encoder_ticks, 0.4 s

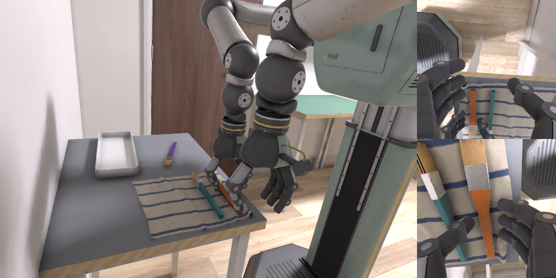R joints 93 8 -114 97 -66 1 1, 462 5 32, 0 1 -100, -100 4 0, 30, tips 0 -25 145, 23 23 147, 0 23 147, -23 23 147. L joints 111 32 -126 111 -61 9 -15, 491 178 102, 0 0 -100, 100 1 0, 55, tips 0 37 145, 23 -36 146, 0 -36 146, -23 -36 146. Torso joints 715. Base. Camera 754 513 380, -38 -85 -36, -92 38 9
3111,2136,751,3150,1300,2054,2057,30,0,-25,145,23,23,147,0,23,147,-23,23,147,3316,2414,610,3310,1357,2145,1882,55,0,37,145,23,-36,146,0,-36,146,-23,-36,146,715,0,0,2048

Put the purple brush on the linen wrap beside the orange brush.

3155,2235,772,3205,1266,2087,2068,39,0,-31,145,23,29,147,0,29,147,-23,29,147,3316,2413,610,3309,1357,2145,1882,56,0,38,145,23,-36,146,0,-36,146,-23,-36,146,714,0,0,2048
